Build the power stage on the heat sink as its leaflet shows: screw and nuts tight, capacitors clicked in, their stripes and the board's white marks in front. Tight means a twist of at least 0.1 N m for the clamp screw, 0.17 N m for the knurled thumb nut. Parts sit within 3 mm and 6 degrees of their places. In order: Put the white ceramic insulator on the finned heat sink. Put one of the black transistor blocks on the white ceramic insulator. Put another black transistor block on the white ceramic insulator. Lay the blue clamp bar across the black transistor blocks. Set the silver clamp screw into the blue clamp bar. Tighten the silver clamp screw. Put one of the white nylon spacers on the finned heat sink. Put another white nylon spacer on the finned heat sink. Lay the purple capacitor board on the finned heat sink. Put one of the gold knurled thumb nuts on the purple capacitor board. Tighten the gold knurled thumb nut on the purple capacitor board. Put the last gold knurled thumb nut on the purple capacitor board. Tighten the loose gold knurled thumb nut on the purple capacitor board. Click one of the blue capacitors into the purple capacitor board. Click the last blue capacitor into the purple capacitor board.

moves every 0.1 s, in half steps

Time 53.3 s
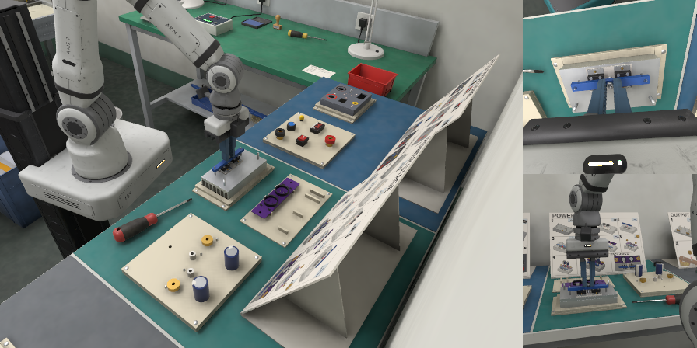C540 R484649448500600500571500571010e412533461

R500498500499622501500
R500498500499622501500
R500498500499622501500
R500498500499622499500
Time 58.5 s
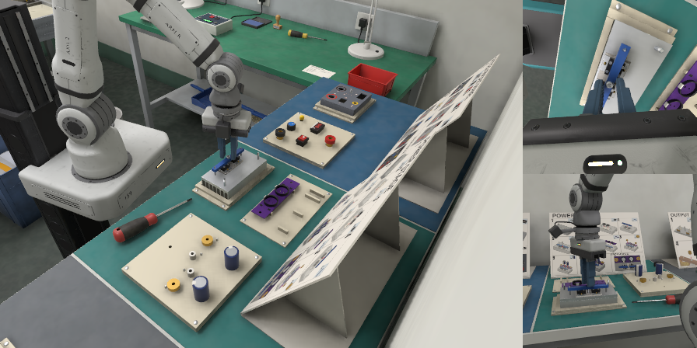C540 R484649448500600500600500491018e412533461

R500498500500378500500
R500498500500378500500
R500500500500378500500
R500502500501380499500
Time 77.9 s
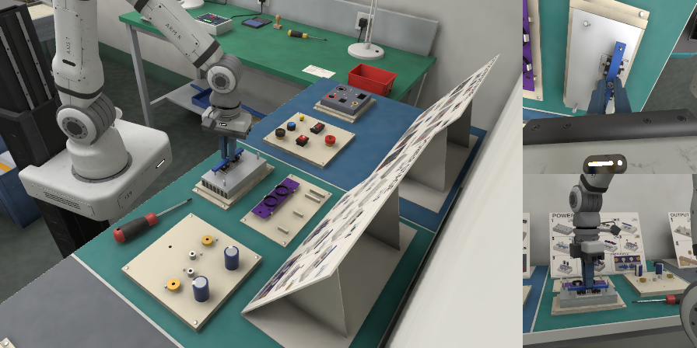C540 R484650448500600500405500530010e412533461

R499498499499582501500
R500498500500576500500
R500498500500568500500
R500500500500558500500
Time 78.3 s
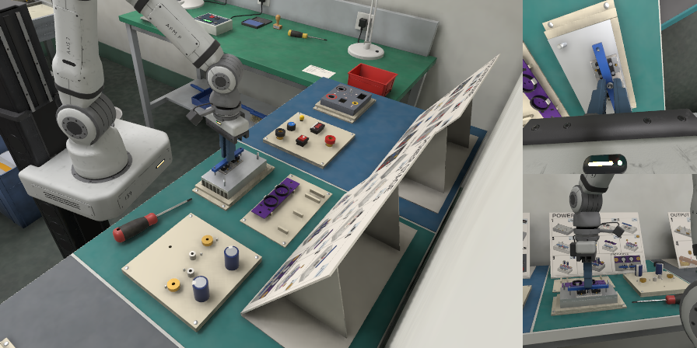C540 R483650448500600500437500578010e412533461

R500500500500540500500
R500500500500524500500
R500500500500512500500
hold
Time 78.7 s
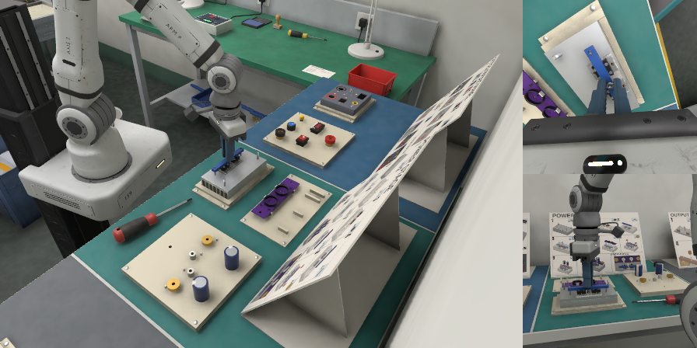C540 R483650448500600500450500586009e412533461

hold
R500500500500508500500
R500500500500516500500
R500500500500520500500
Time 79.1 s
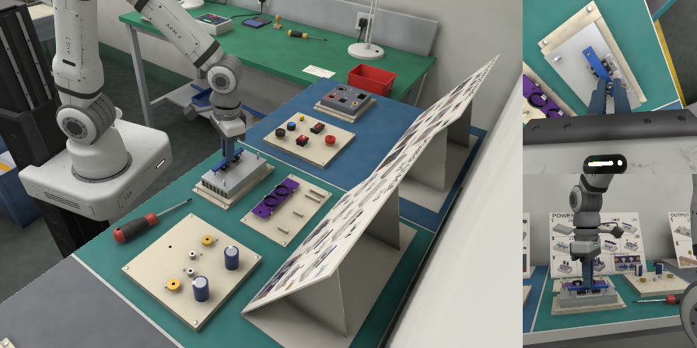C540 R483650448500600500456500590010e412533461

R500500500500522500500
R500500500500522500500
R500500500500522500500
R500500500500522500500
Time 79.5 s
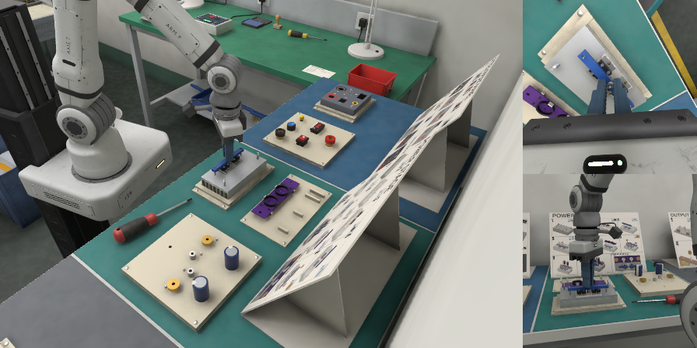C540 R483650448500600500470500595010e412533461

R500500500500522500500
R500500500500522500500
R500500500500522500500
R500500500500522500500
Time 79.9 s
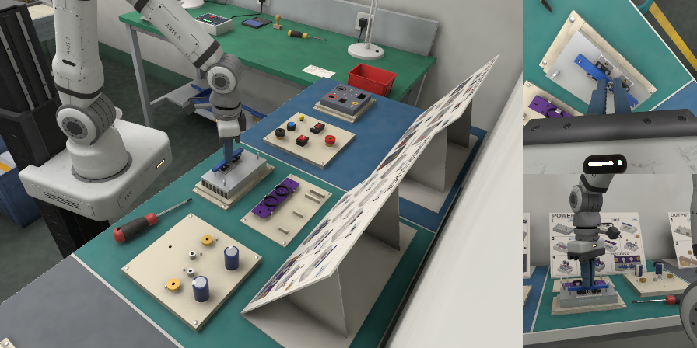C540 R483650448500600501485499599009e412533461

R500500500500522500500
R500500500500522500500
R500500500500520500500
R500500500500512500500
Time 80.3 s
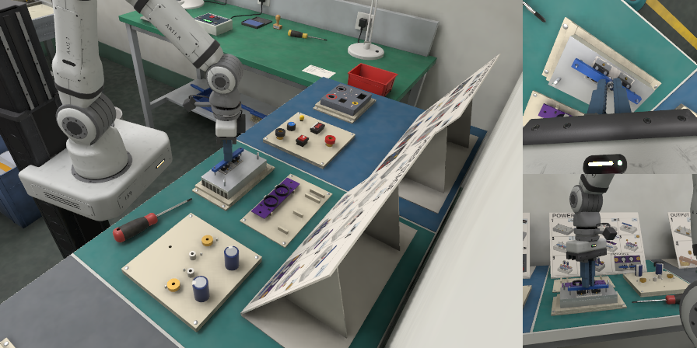C540 R484650448500600501499499600009e412533461

hold
hold
R500500500500500500510
R500500500500500500509
hold
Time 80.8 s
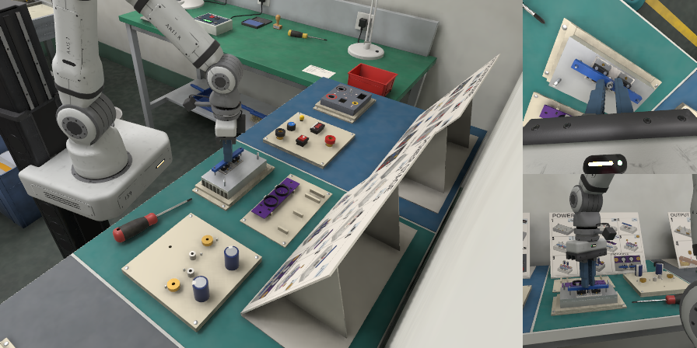C540 R484650448500600501500499600018e412533461

hold
R500500500500492500500
R500498500500452500500
R500496500500408500500
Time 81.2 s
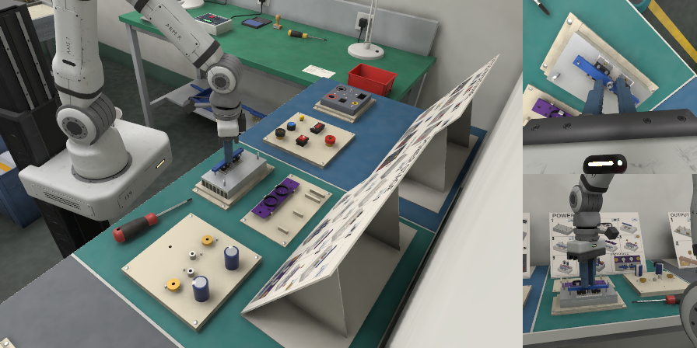C540 R484650448500600501488499599018e412533461

R500496500500380500500
R500498500500374500500
R500500500501374499500
R500500500501374499500
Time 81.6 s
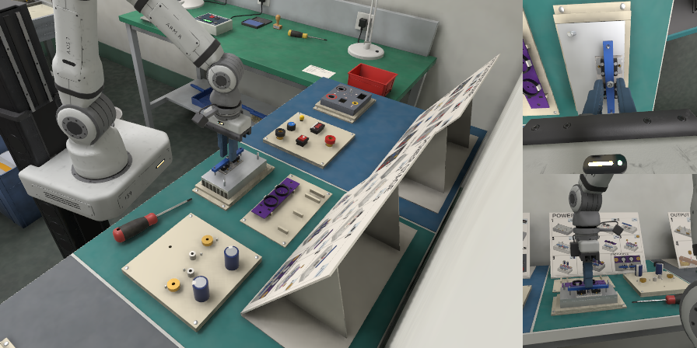C540 R484649448500600500412500548018e412533461

R499500499500374500500
R500500500500374500500
R500500500500374500500
R500500500501374499500
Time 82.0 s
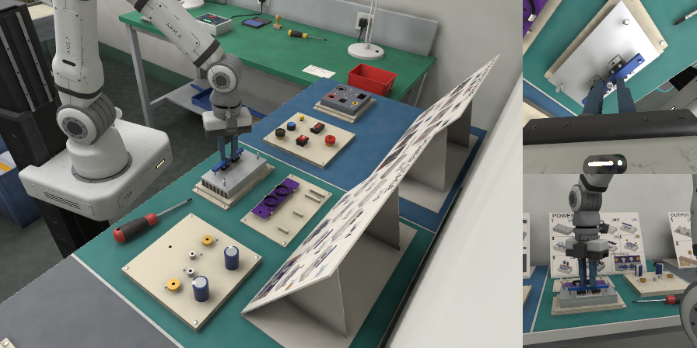C540 R484649448500600500407500463018e412533461

R499500501500374500500
R500502500500382500482
R500504500500422500500
hold
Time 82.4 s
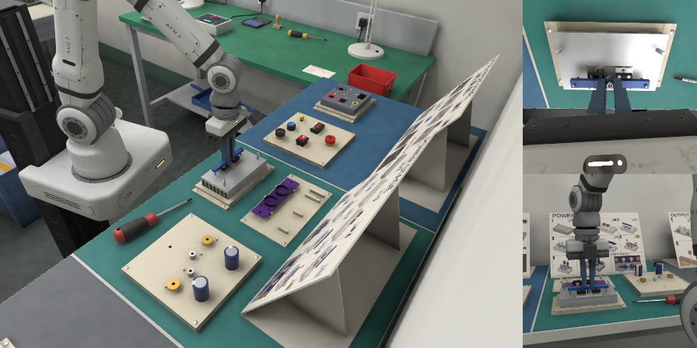C540 R484650448500600500450500414010e412533461

R500500500500494500500
hold
hold
hold
R500500500500542500500
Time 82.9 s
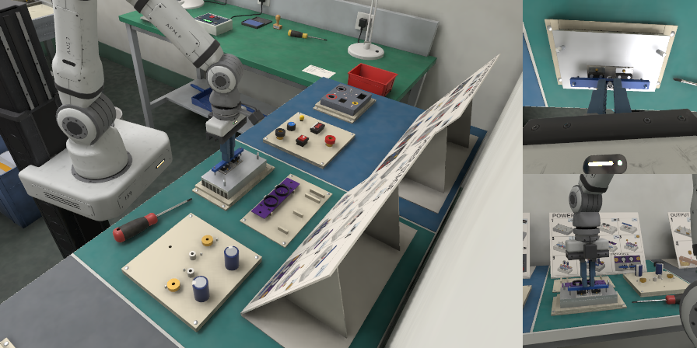C540 R484650448500600500449500414010e412533461

R500500500500584500500
R500500500500608500500
R500500500500604500500
R500500500500580500500
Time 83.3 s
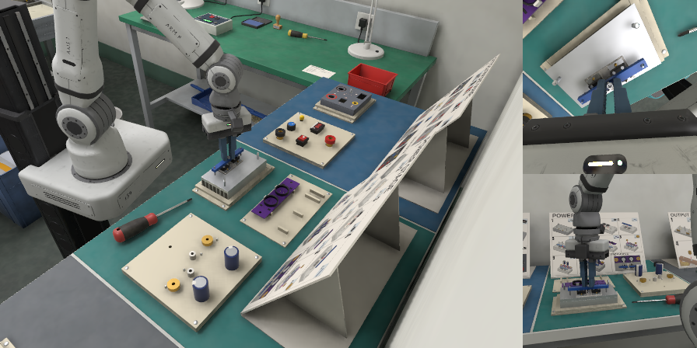C540 R483650448500600500406500466010e412533461

R500500500500556500500
R500500500500540500500
R500500500500536500500
R500500500500536500500
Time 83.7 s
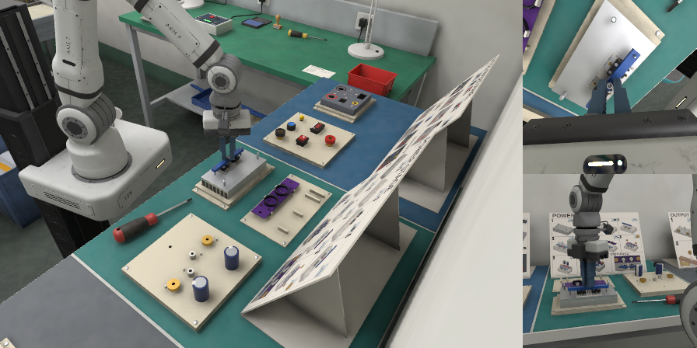C540 R483650448500600500400500491009e412533461

R500500500500540500500
R500500500500564500500
R500500500500590500500
R500500500500604500500
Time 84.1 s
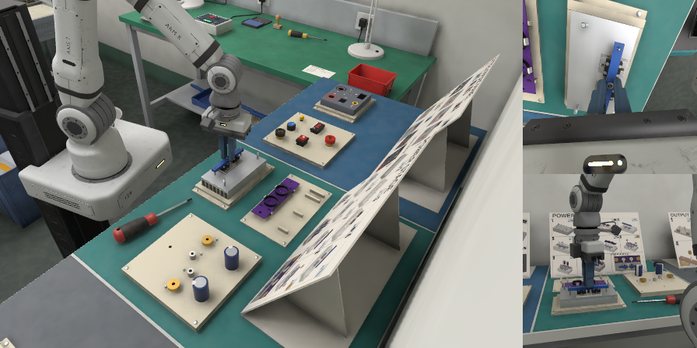C540 R483650448500600500409500542010e412533461

R500500500500602500500
R500500500500580500500
R500500500500556500500
R500500500500540500500
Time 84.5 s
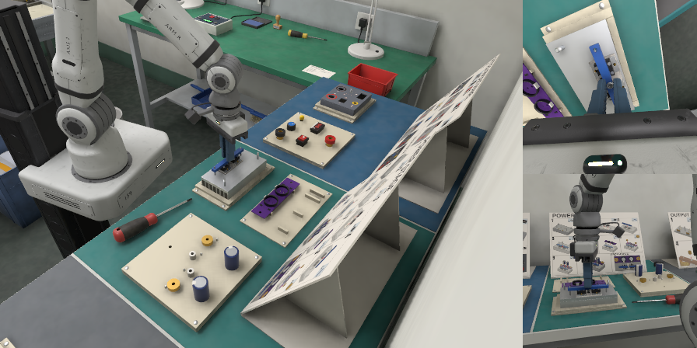C540 R483650448500600500441500581010e412533461

R500500500500536500500
R500500500499536501500
R500500500499540501500
R500500500500564500500
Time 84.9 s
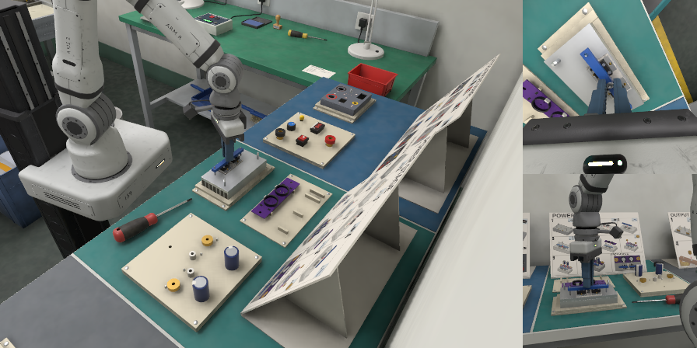C540 R483650448500600500465500594010e412533461

R500500500500582500500
R500500500500564500500
hold
hold
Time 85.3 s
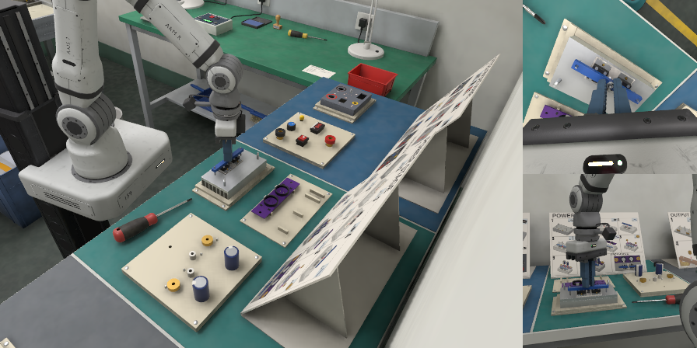C540 R483650448500600500500500600009e412533461

R500500500500500500500
hold
hold
R500500500500500500510
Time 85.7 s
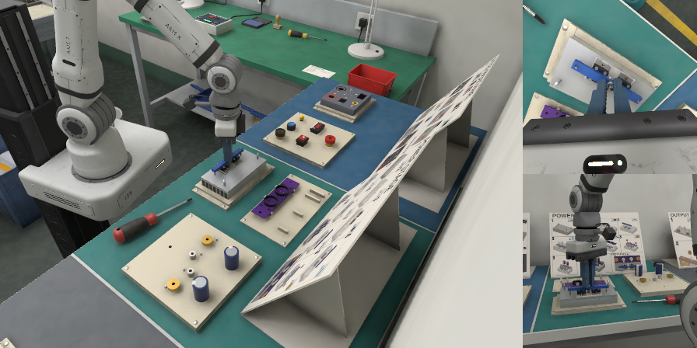C540 R483650448500600500500500600009e412533461

R500500500500500500508
hold
hold
R500498500500482500500
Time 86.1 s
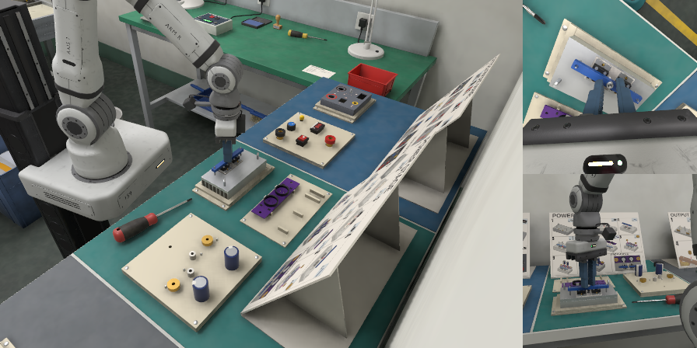C540 R483650448500600500500500600017e412533461

R500496500500446500500
R500496500500416500500
R500498500500404500500
R500500500501402499500
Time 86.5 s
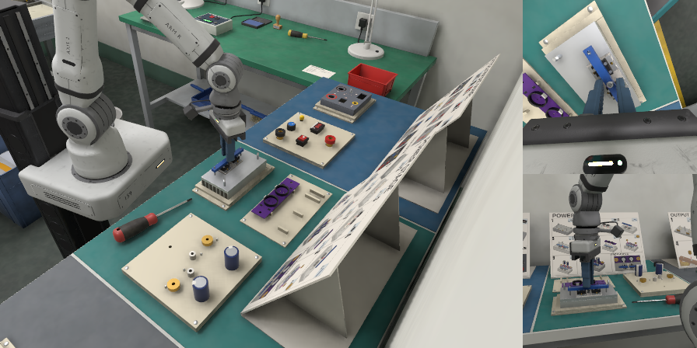C540 R483649448500600500446500584017e412533461

R500500500501402499500
R500500500500402500500
R500502500500402500500
R500504500500418500482
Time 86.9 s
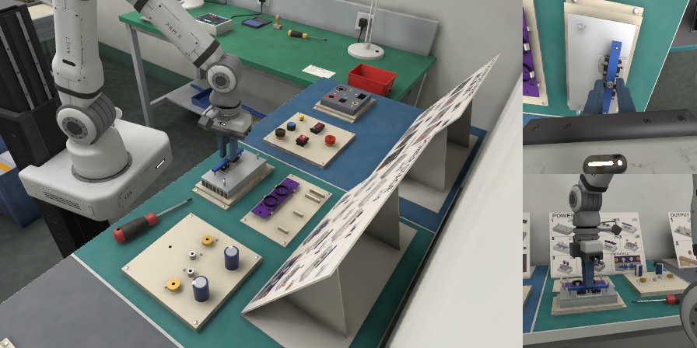C540 R484650448500600500405500532017e412533461

R500502500500454500500
hold
hold
R500500500
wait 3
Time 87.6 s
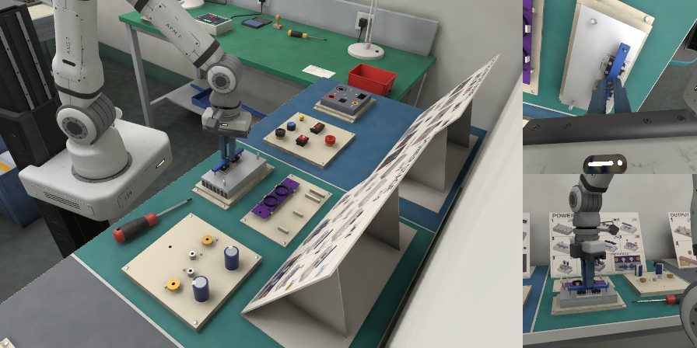C540 R483650448500600500402500520009e412533461

R500500500500514500500
R500500500500528500500
R500500500500534500500
R500500500500536500500
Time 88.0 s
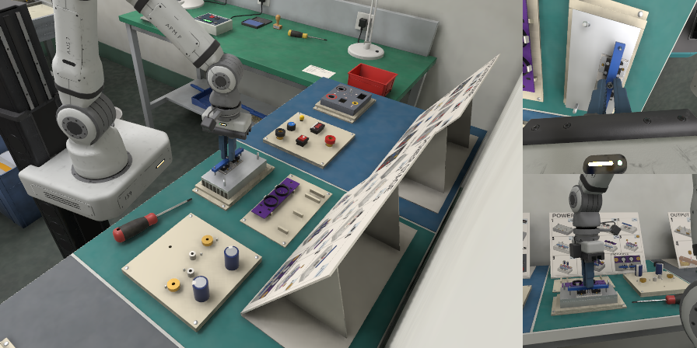C540 R483650448500600500405500532010e412533461

R500500500500536500500
R500500500500534500500
R500500500500526500500
R500500500500518500500
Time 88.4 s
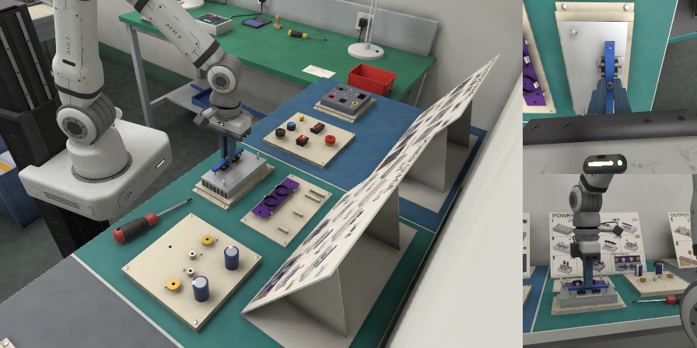C540 R483650448500600500416500554010e412533461

R500500500500514500500
R500500500500512500500
R500500500500512500500
R500500500500512500500
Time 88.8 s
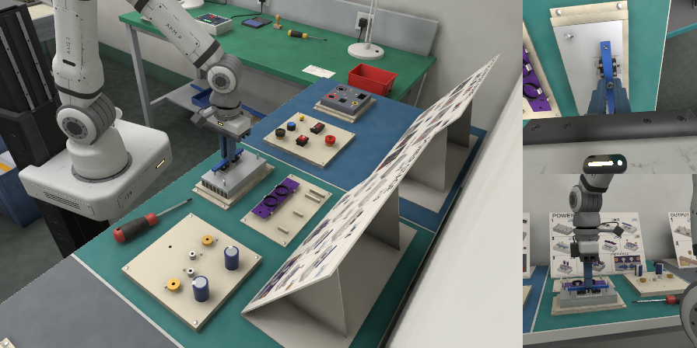C540 R483650448500600500421500561009e412533461

R500500500500520500500
R500500500500528500500
R500500500500534500500
R500500500500536500500
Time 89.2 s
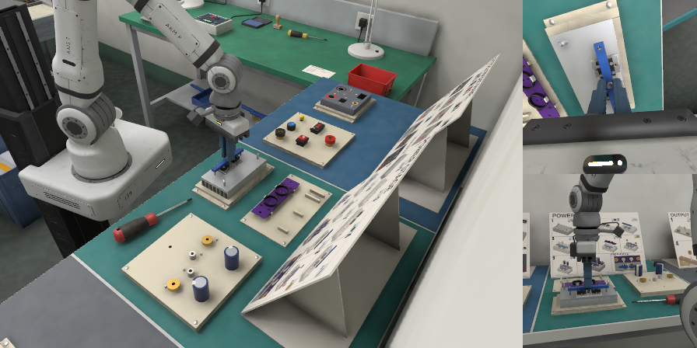C540 R483650448500600500431500572010e412533461

R500500500500536500500
R500500500500536500500
R500500500500536500500
R500500500500536500500
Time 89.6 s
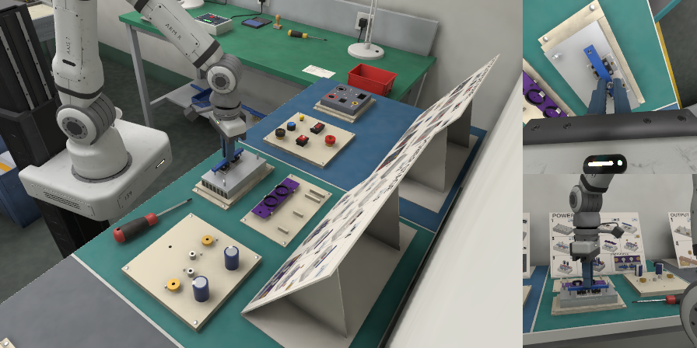C540 R484650448500600500453500588010e412533461

R500500500500536500500
R500500500500534500500
R500500500500526500500
R500500500500518500500
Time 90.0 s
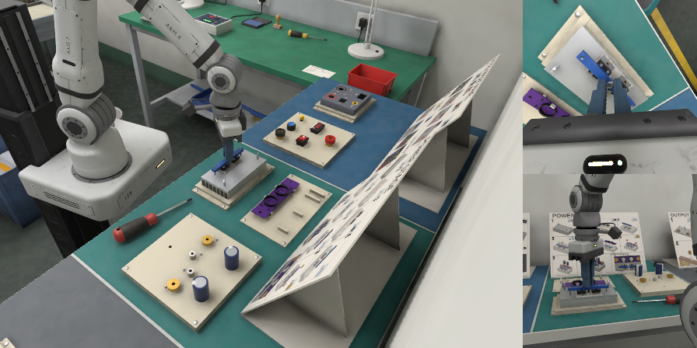C540 R484650448500600500474500597010e412533461

R500500500500512500500
R500500500500512500500
R500500500500512500500
R500500500500512500500
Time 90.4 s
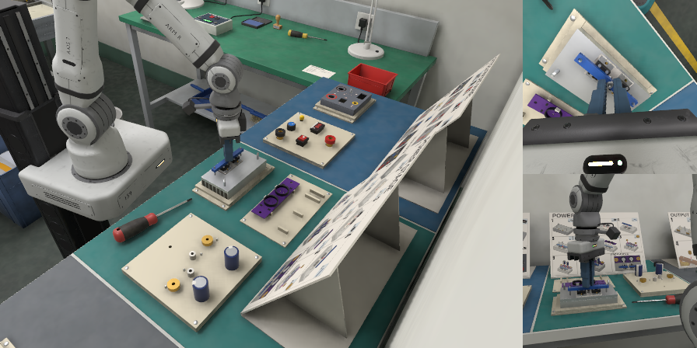C540 R484650448500600500481500598010e412533461

hold
hold
hold
R499500501500500500510
R499500501500500500508
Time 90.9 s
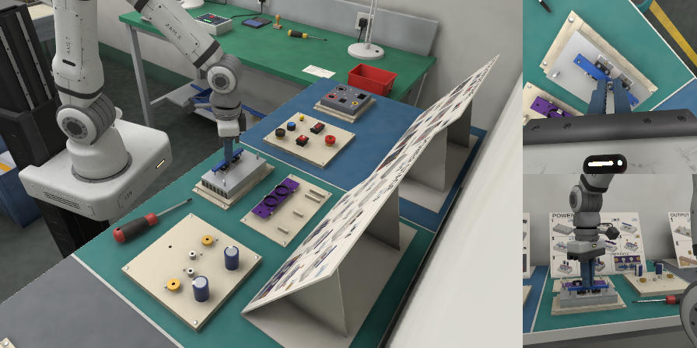C540 R484650448500600500485500599010e412533461

hold
hold
R500492497
R500478494500498500500
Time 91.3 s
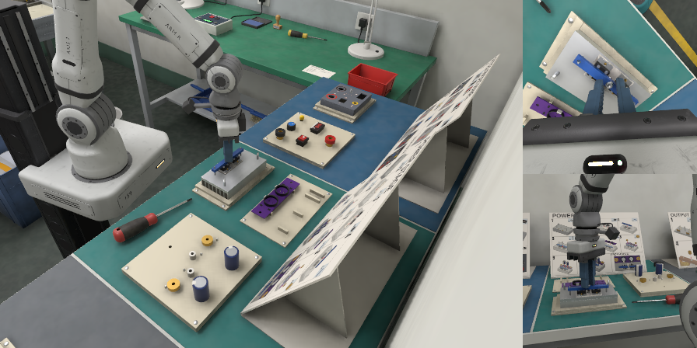C540 R483649448500600500485500599018e412533461

R496470476500486500500
R488476446500464500500
R483486418500438500508
R478494403500418500500
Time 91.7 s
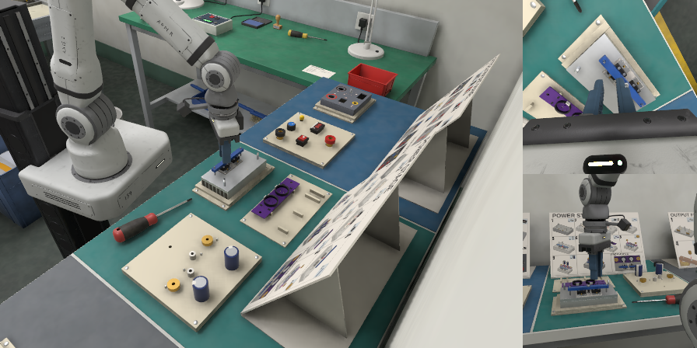C540 R482645439500600500463500593018e409533460

R478498400500408500500
R478500403500406500500
R480502407500406500500
R480502412500404500500
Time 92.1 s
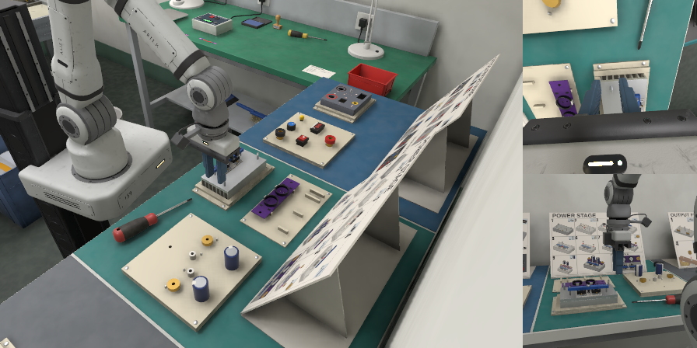C540 R478644421500600501420500560026e410534455

R481500411499404499500
R480500412497404500500
R481500411497404500500
R481500411500404500500
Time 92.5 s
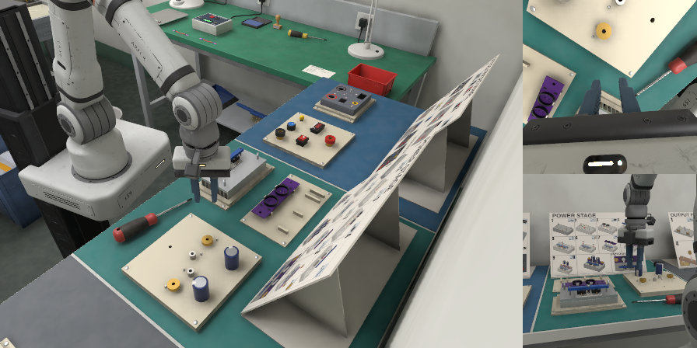C540 R474645402500600500401500489026e413535449

R481502405500406500500
R478502400500408500500
R480514410499418499500
R484532431499436499500
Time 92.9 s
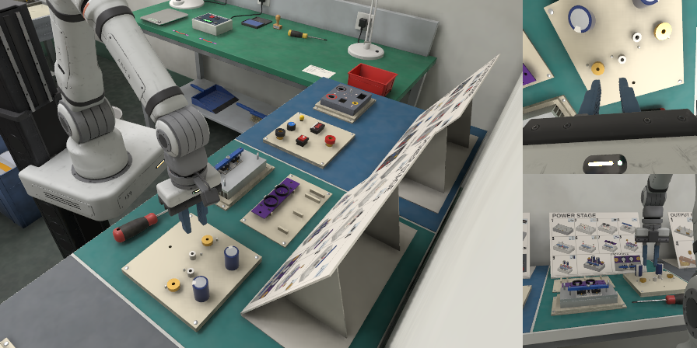C540 R470645382500600501426501433026e416538439

R490544459497458500500
R494544483
R499534496
hold
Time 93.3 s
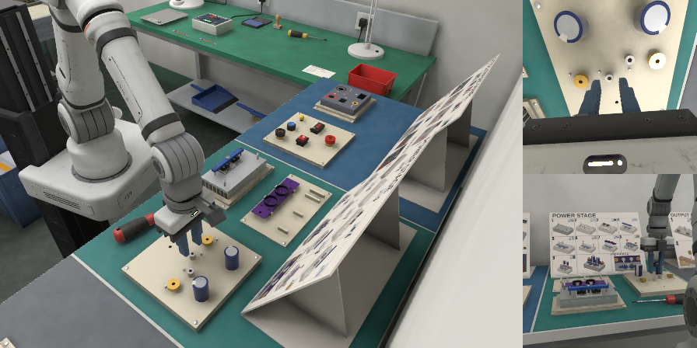C540 R469654377500600500439500421026e419541433

R501504501500500500500
hold
R500500500
hold
hold
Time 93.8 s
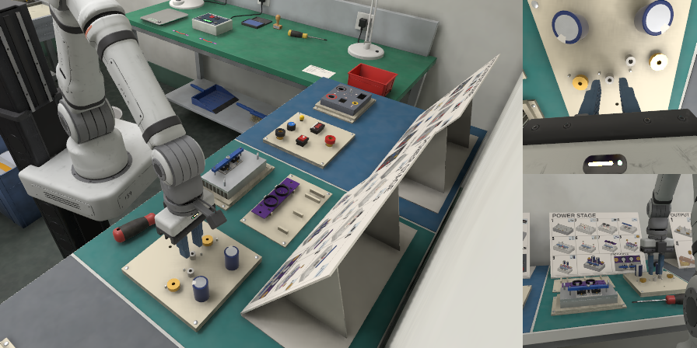C540 R469654377500600500439500421026e419541433

R500508500
R501518501
R501526501
R500524500
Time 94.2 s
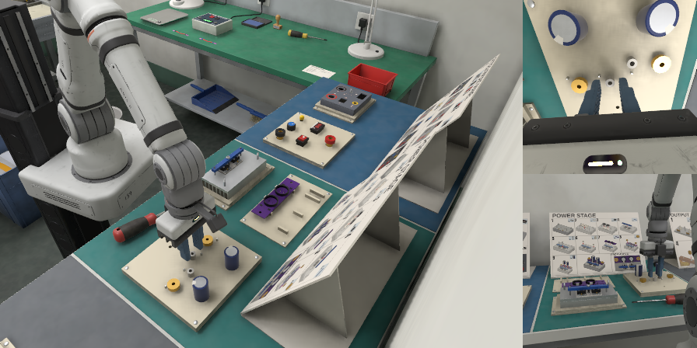C540 R469657377500600500439500421026e421542432

R500516500
hold
hold
R499500501500500500483
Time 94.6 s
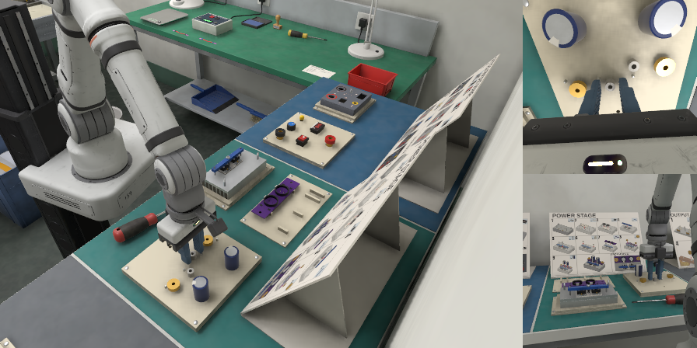C540 R469660377500600500439500421026e421542431

hold
hold
hold
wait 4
R500482500
